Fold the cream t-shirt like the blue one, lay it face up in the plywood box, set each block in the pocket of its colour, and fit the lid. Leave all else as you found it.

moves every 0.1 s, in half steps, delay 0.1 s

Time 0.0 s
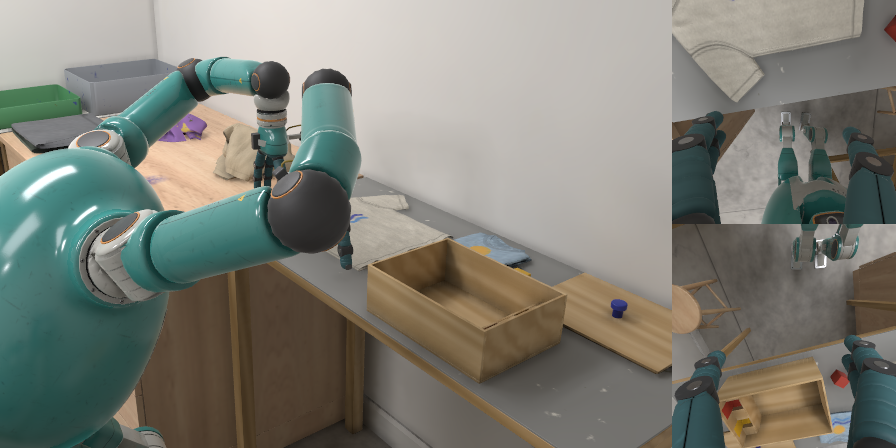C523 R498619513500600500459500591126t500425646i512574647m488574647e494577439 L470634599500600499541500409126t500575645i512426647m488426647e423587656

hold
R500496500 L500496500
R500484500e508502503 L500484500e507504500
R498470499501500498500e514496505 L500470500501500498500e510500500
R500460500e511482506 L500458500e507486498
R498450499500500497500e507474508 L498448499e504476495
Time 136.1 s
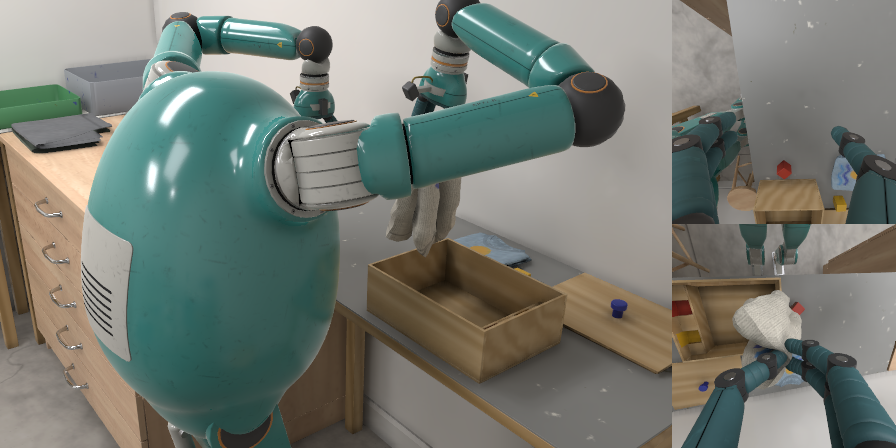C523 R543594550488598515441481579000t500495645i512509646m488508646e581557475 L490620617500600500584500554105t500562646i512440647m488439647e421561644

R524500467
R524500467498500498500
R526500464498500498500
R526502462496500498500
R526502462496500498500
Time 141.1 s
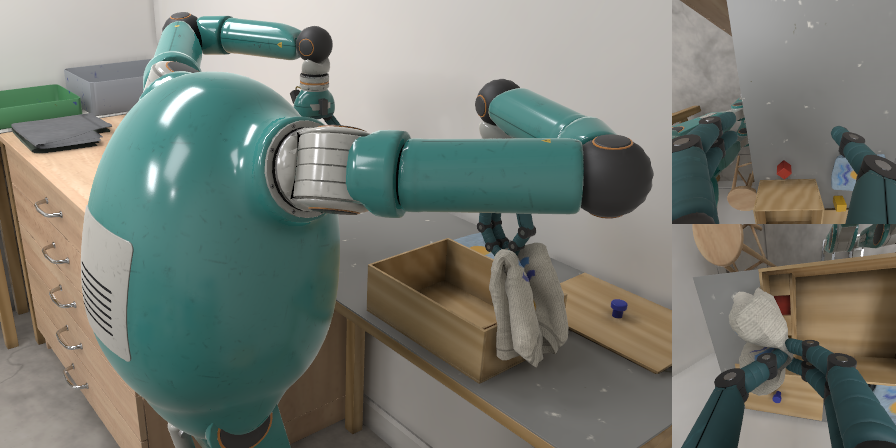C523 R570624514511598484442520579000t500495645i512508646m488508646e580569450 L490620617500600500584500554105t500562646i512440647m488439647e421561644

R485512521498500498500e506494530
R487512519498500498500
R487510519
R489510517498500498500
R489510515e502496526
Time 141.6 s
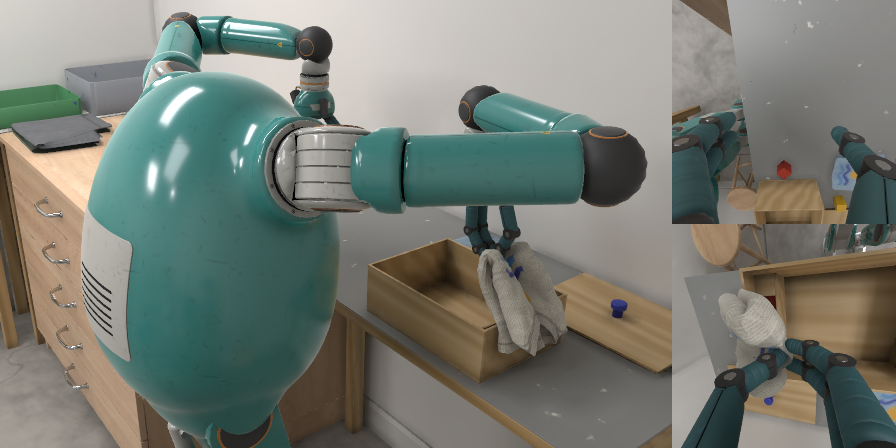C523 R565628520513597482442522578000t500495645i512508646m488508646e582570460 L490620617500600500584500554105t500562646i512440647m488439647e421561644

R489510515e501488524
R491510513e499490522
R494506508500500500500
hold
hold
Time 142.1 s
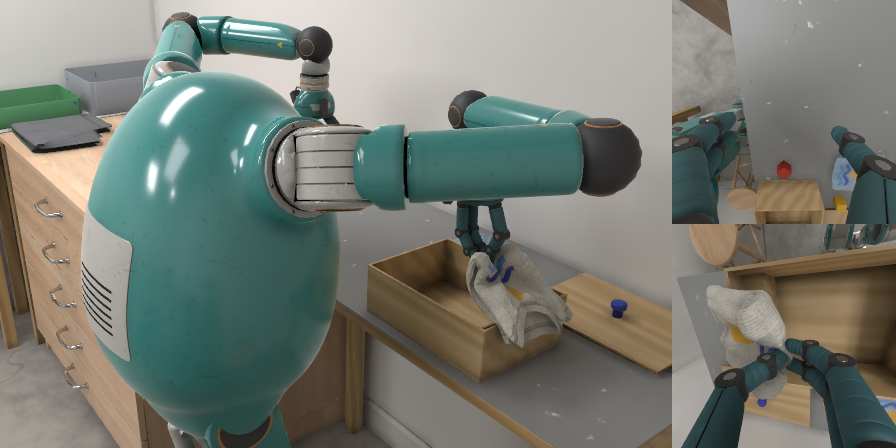C523 R563630523514597481442524578000t500495645i512508646m488508646e582568464 L490620617500600500584500554105t500562646i512440647m488439647e421561644

hold
R500500500
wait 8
R496502504
R494508508
R495512510
R495512510
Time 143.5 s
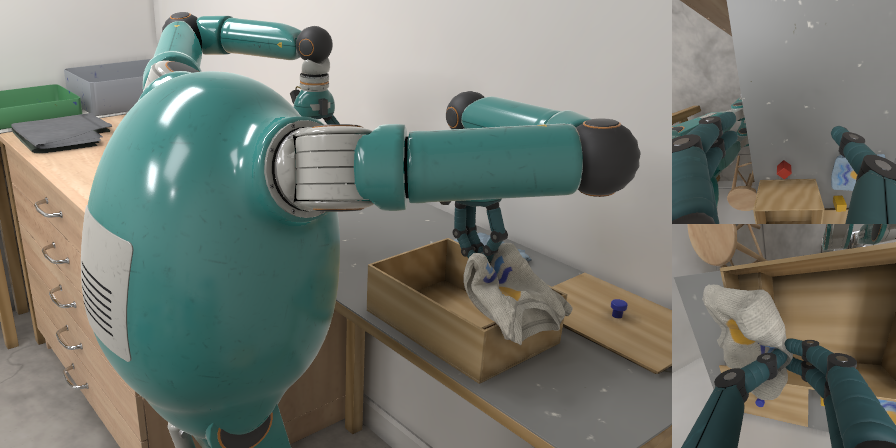C523 R563631524514597481442524578000t500495645i512508646m488508646e582568465 L490620617500600500584500554105t500562646i512440647m488439647e421561644

R493512512
R491514515
R491516515
R491516515
R491516515
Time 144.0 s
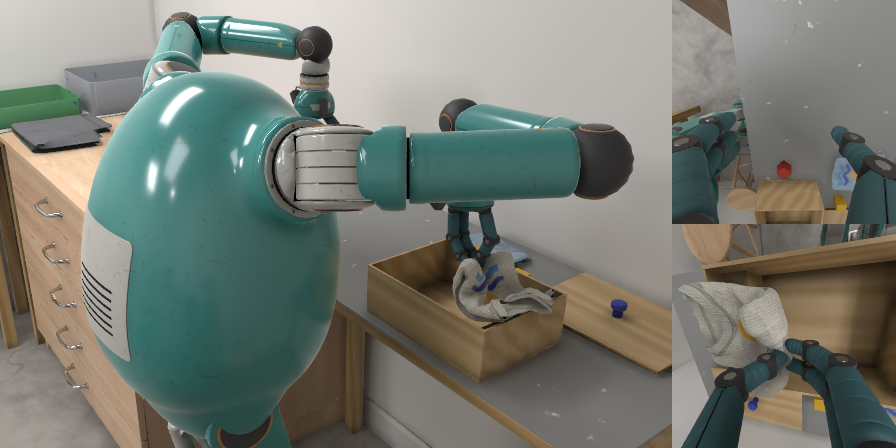C523 R560636528514597481442524578000t500496645i512508646m488508646e583572471 L490620617500600500584500554105t500562646i512440647m488439647e421561644

R489518517
R489518517
R489518519
R489518519
R487518519
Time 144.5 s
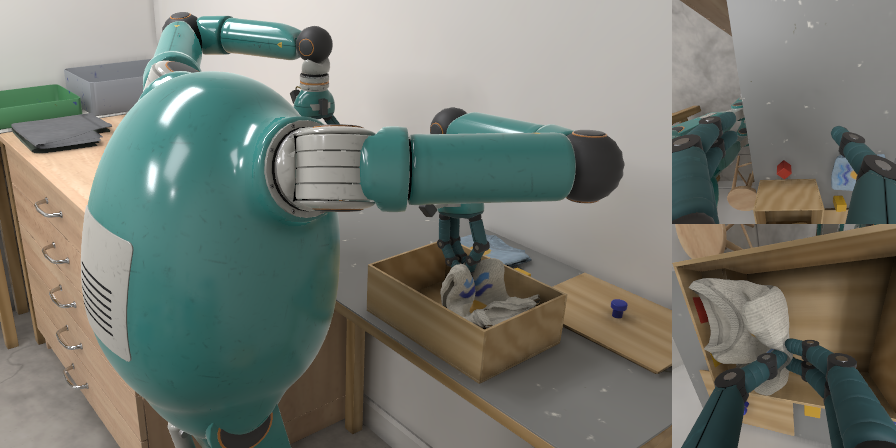C523 R557641533514597481442524578000t500496645i512508646m488508646e582576477 L490620617500600500584500554105t500562646i512440647m488439647e421561644

R487518519502500502500
R489518517504500502500
R489518517504500502500
R487518517504500504500
R487516519504500504500
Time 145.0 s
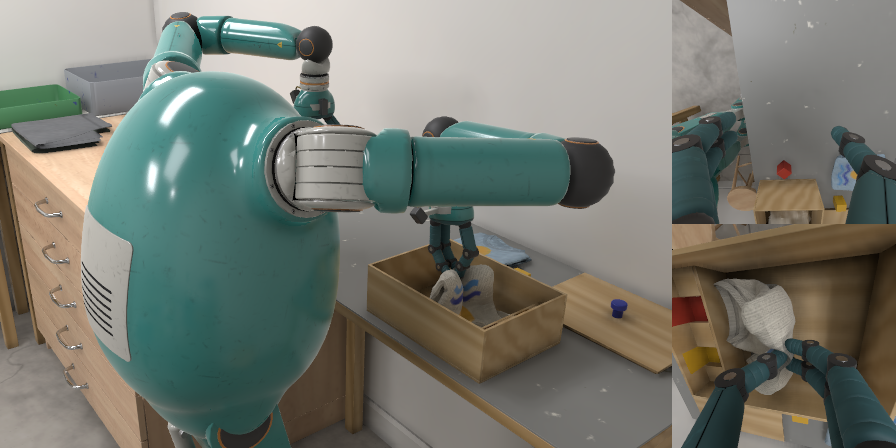C523 R554645537513598483442521579000t500496645i512508646m488508646e582579481 L490620617500600500584500554105t500562646i512440647m488439647e421561644

R489514519504500502500
R489512517504500502500
R487510517504500504500
R487508517504500504500
R489506515506500506500
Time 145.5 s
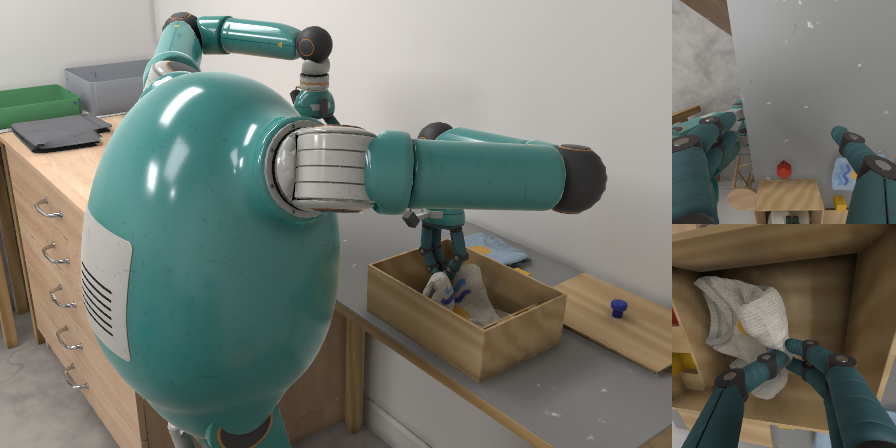C523 R550649543509599487441516579000t500496645i512508646m488508646e581583485 L490620617500600500584500554105t500562646i512440647m488439647e421561644

R489504515506500506500
R491504515506500504500
R491502513506500504500
R493502510504500504500
hold
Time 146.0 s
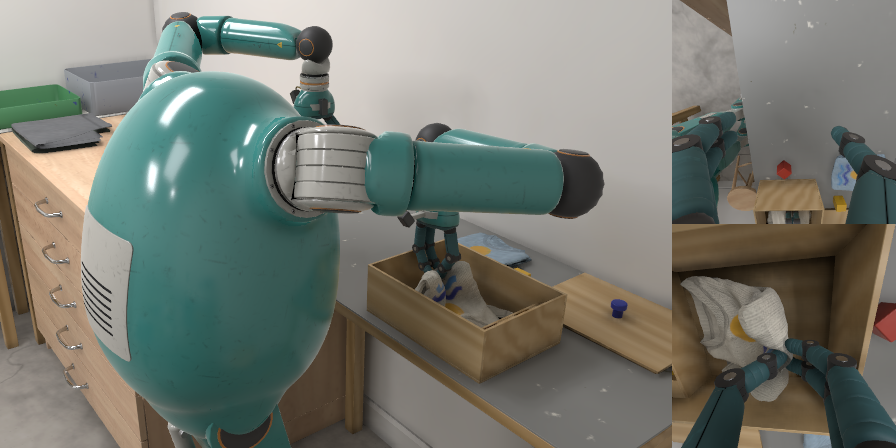C523 R547650547505600493441509580000t500496645i512508646m488508646e581585485 L490620617500600500584500554105t500562646i512440647m488439647e421561644

hold
R500500500
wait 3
R500500498502500502500t500528481i500477488m500478488
R500500496504500502500t500514490i500489494m500489494
R500498496506500504500t500492498i500505499m500506499
R500498496t500482501i500514501m500514501
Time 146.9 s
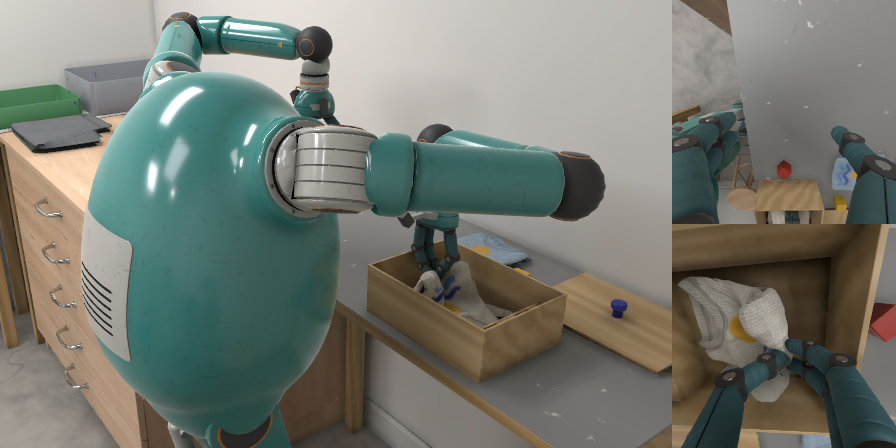C523 R547650546503600496441506580000t500494644i512509646m488508645e581585483 L490620617500600500584500554105t500562646i512440647m488439647e421561644

R500498496504500504500t500480501i500516501m500517501
R500498498504500504500m500513502
R502498498504500504500t500494500i500505500m500505500
R502498496504500504500m500501500
R500496496t500501500i500499500
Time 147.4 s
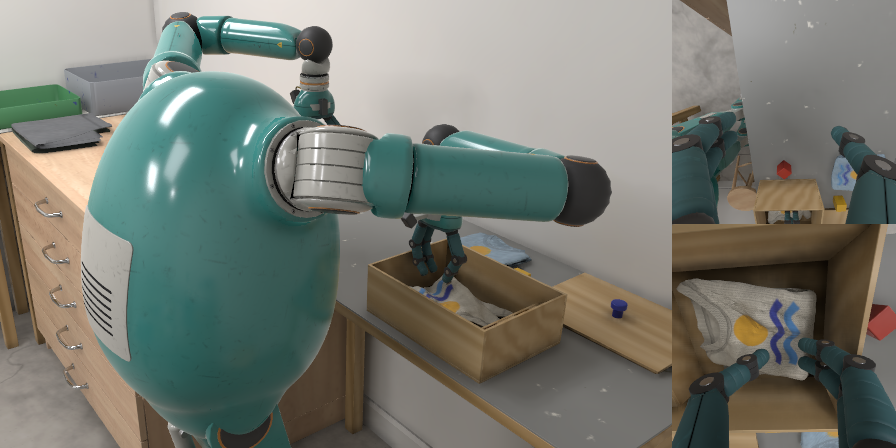C523 R547649546500600500441500581031t500475645i512523647m488523646e582585479 L490620617500600500584500554105t500562646i512440647m488439647e421561644

R500492498
R502488500
R502486500
R500486498
R500486498
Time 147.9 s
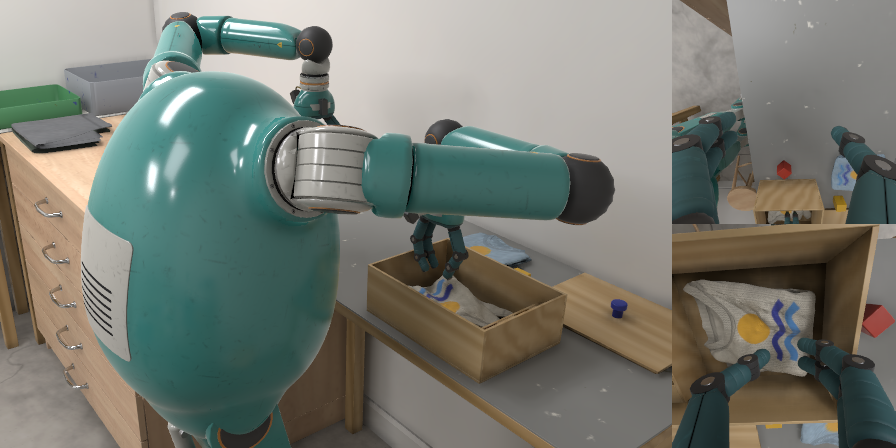C523 R547646545500600500441500581030t500476645i512523647m488523646e582583478 L490620617500600500584500554105t500562646i512440647m488439647e421561644

R502490498
hold
R500500500
hold
R500500500
R502492498
R504482494
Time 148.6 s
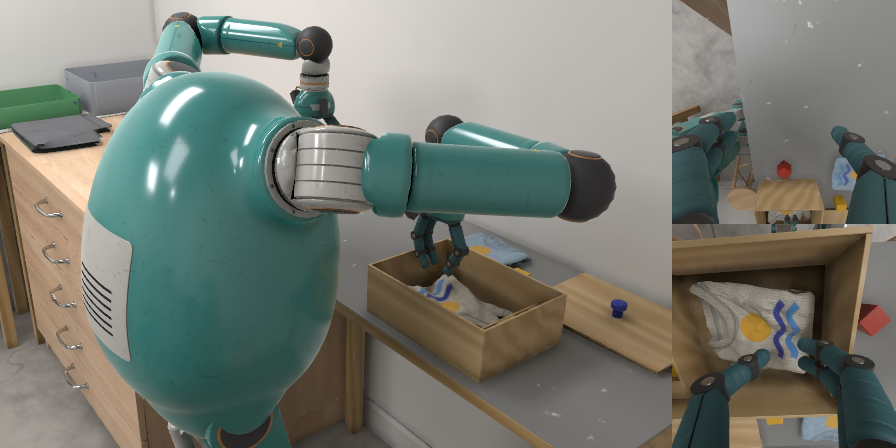C523 R547645545500600500441500581030t500476645i512523647m488523646e582583478 L490620617500600500584500554105t500562646i512440647m488439647e421561644

R506474492
R506468492
R506466492
R506466492
R504478496
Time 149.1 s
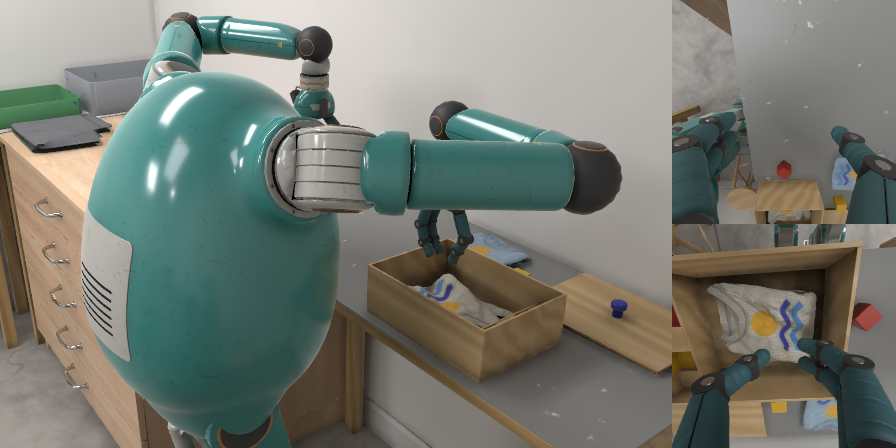C523 R549638543500600500441500581030t500476645i512523647m488523646e582578475 L490620617500600500584500554105t500562646i512440647m488439647e421561644

R502494498
hold
hold
R504484496t500495500i500505500m500505500
R506466494t500487500i500513500m500513500
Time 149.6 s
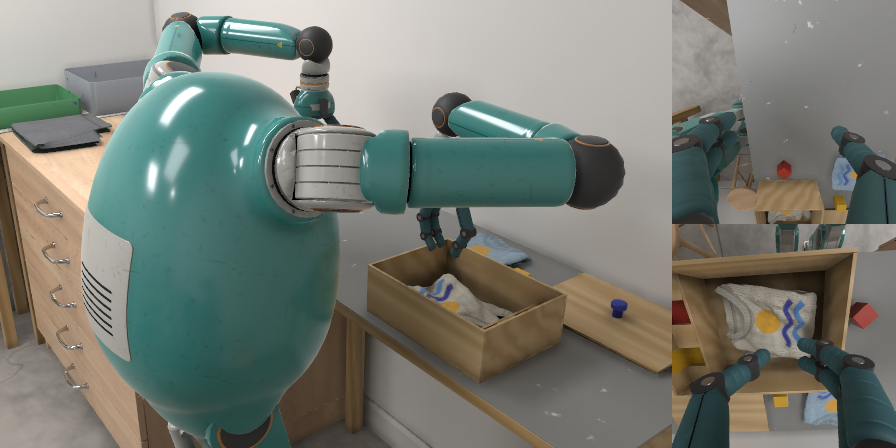C523 R550633542500600500441500581031t500476645i512523647m488524646e583576474 L490620617500600500584500554105t500562646i512440647m488439647e421561644

R506460494t500479500i500521500m500521500e499468490
R506462492t500479500i500521500m500521500
R506464492t500486500
R506468494
R506472496
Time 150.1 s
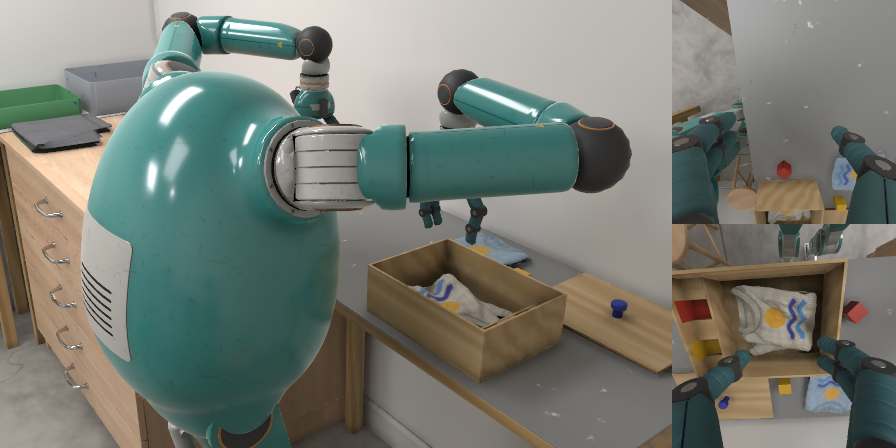C523 R551623540500600500441500580077t500452645i512546647m488547647e582569471 L490620617500600500584500554105t500562646i512440647m488439647e421561644

R504476498m500501500
hold
R500496500
R500500500
hold
R500500500500498500500t500504500i500496500m500496500
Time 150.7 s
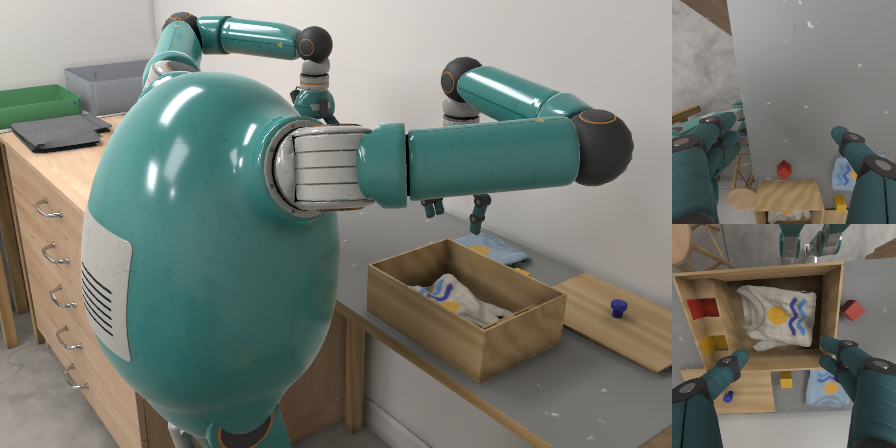C523 R552620540500600500441500581079t500452645i512547647m488548647e582567471 L490620617500600500584500554105t500562646i512440647m488439647e421561644

R502500494500494500500t500512500i500488500m500488500
R505500488500488500500m500488500
R507502486500484500500t500511500i500488500m500488500
R507502484500482500500t500511500i500488500m500488500
R507502484500480500500t500511500i500488500m500488500
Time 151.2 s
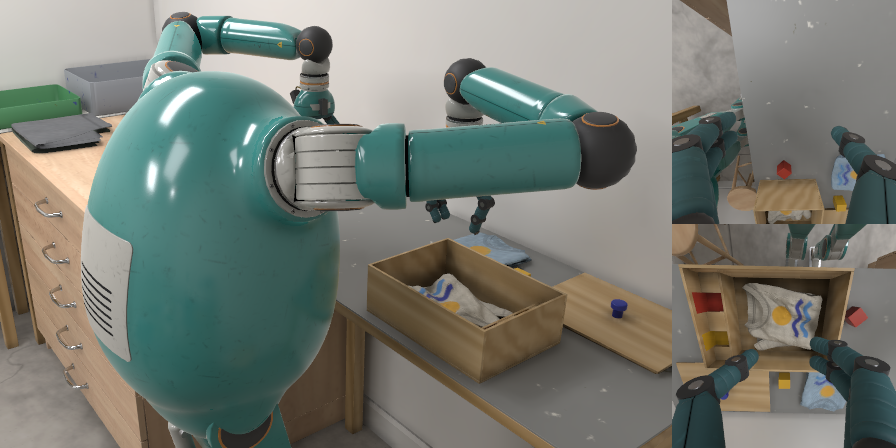C523 R553620537500600500432500573051t500466645i512533647m488533647e582567467 L490620617500600500584500554105t500562646i512440647m488439647e421561644

R507502484500480500500t500505500i500496500m500496500
R507502482500478500500t500509498i500493499m500493499
R507504482500476500500t500503500i500497500m500497500
R507504480498474500500t500509498i500493498m500493498
R507504482498474500500t500519493i500484495m500484495
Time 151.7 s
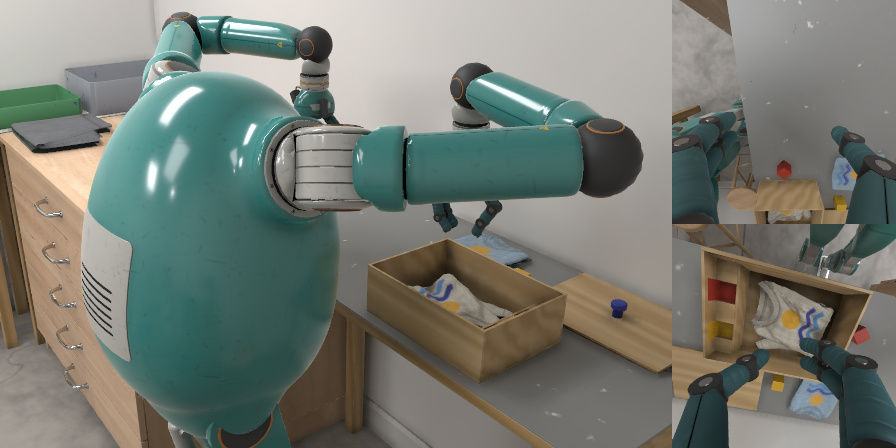C523 R555621531500600500417500556031t500476645i512524646m488524646e582568461 L490620617500600500584500554105t500562646i512440647m488439647e421561644

R509506481500474500500t500503500i500497500m500497500
R509508479500472500500t500509497i500491498m500492498
R507508480500470500500t500490504i500507503m500507503
R507508482500470500500t500492503
R507510484500470500500
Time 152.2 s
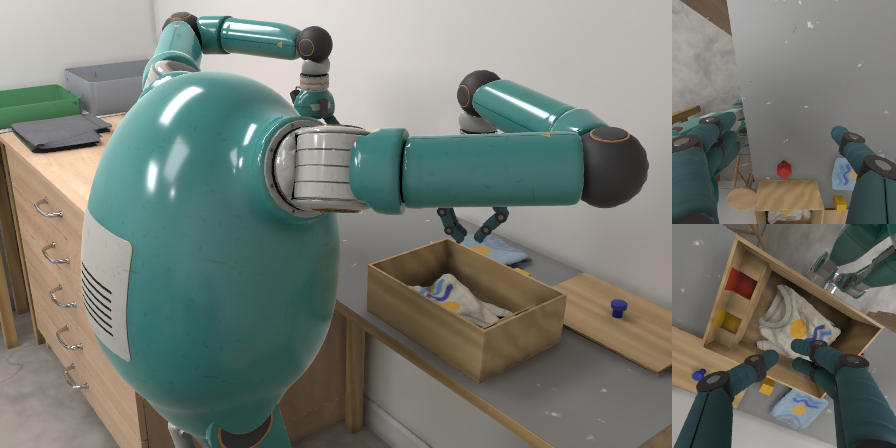C523 R557623526500600500405500531022t500481644i512519646m488519646e581569455 L490620617500600500584500554105t500562646i512440647m488439647e421561644

R507510484500470500500
R507512484498470498500
R507512484498470498500
R505512486500468500500
R503512486500468500500
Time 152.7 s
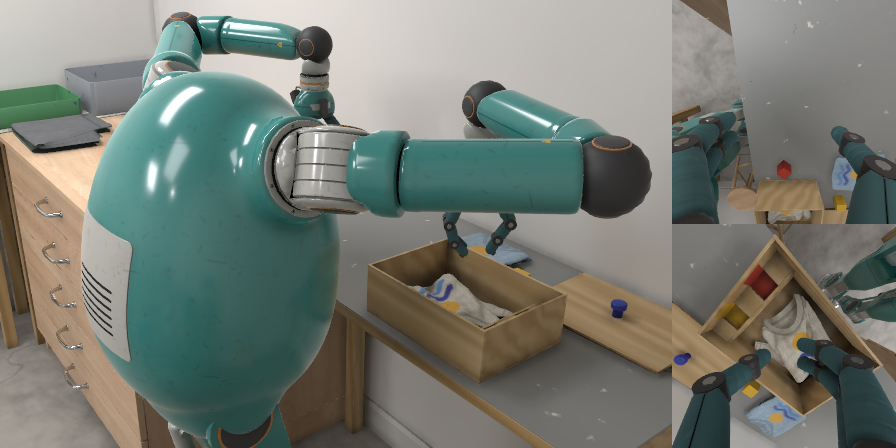C523 R559626522500600500400500505028t500477646i512522647m488522646e580570451 L490620617500600500584500554105t500562646i512440647m488439647e421561644

R503514488500468500500
R503514490500468500500
R504514492500470500500
R504514492498470500500
R502516492498470500500
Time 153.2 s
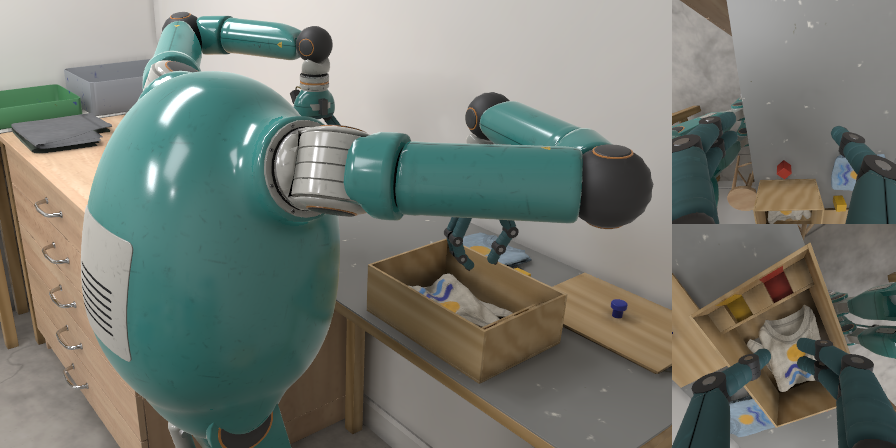C523 R560630519500600500403501475028t500477646i512522647m488522646e579571446 L490620617500600500584500554105t500562646i512440647m488439647e421561644

R502514496500472500500e498498494
R500514498500476500500
R500516498500480500500
R500520498500484500500
R500520498500488500500
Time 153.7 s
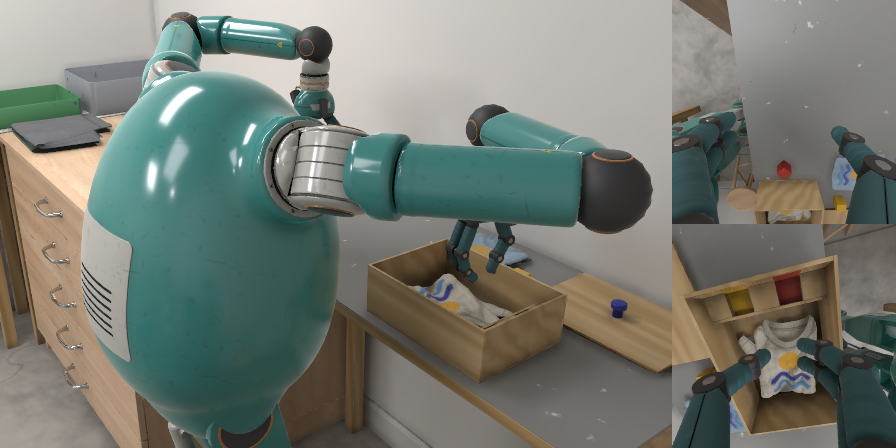C523 R560635518501600500412501452028t500477646i512522647m488522646e579573445 L490620617500600500584500554105t500562646i512440647m488439647e421561644

R500522498500490500500
R500522498500492500500
R500522498500492500500
R500522500500492500500
R500522500500492500500
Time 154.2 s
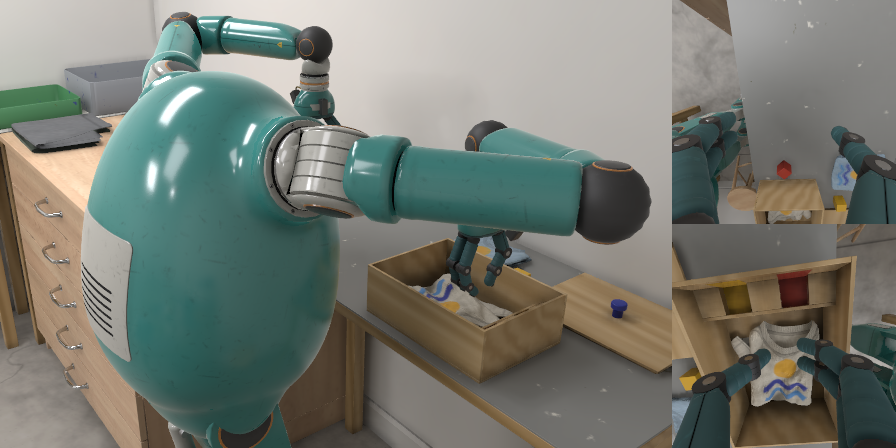C523 R560640517501600500416501445028t500477646i512522647m488522647e579575445 L490620617500600500584500554105t500562646i512440647m488439647e421561644

R500520500500494500500
R500518500500494500500
R500516500500494500500
hold
hold
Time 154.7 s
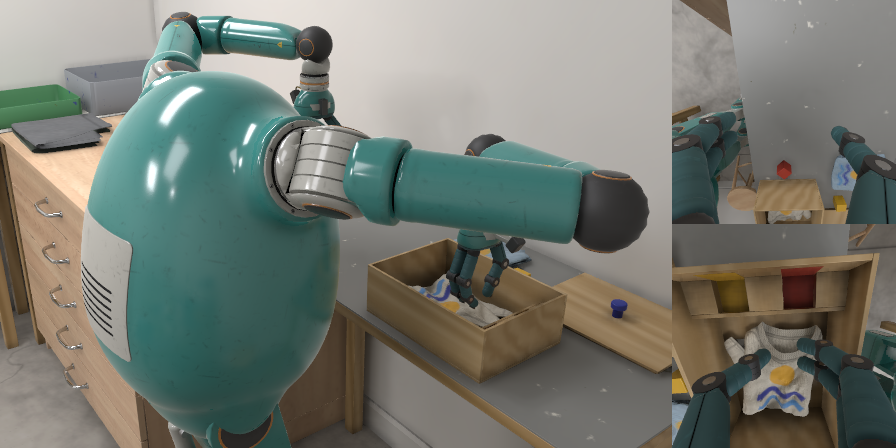C523 R560645517500600500420500440028t500477646i512522647m488522647e579578445 L490620617500600500584500554105t500562646i512440647m488439647e421561644

hold
R502510498
R502522496
R504528496
R504530496
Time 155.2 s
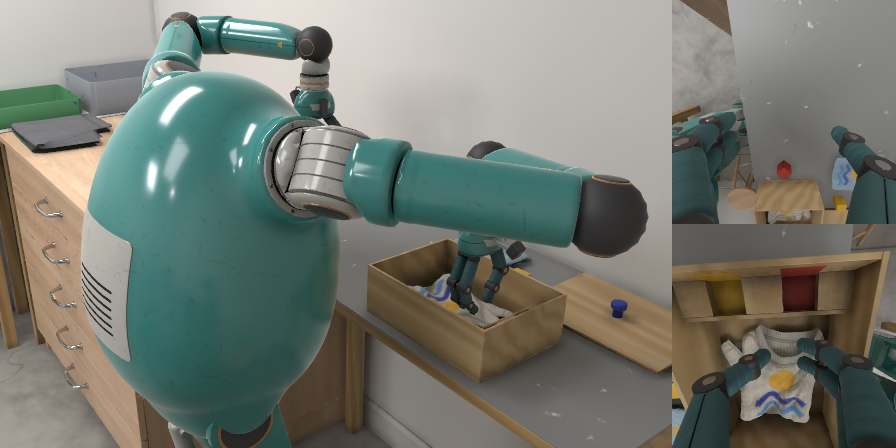C523 R561649517500600500420500440028t500477646i512522647m488522647e578580444 L490620617500600500584500554105t500562646i512440647m488439647e421561644

R504532496
R502532498
R502530498
R502530498
R502526500
